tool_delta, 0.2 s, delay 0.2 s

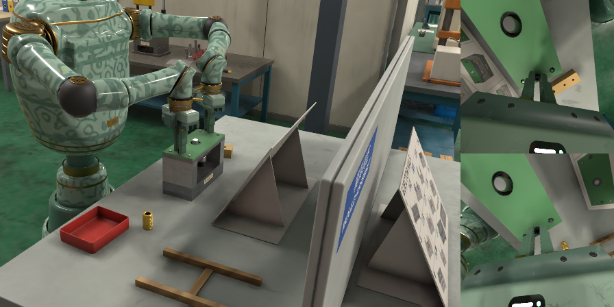R -116 530 1207, 1 100 -1, 70 -1 -71, 12. L -40 531 1380, 0 100 0, -48 0 88, 12. Base. Camera 687, 2 41 91, 100 -5 0

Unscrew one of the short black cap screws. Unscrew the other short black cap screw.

R500501501500500489515 L499501502499500489515 B500500500
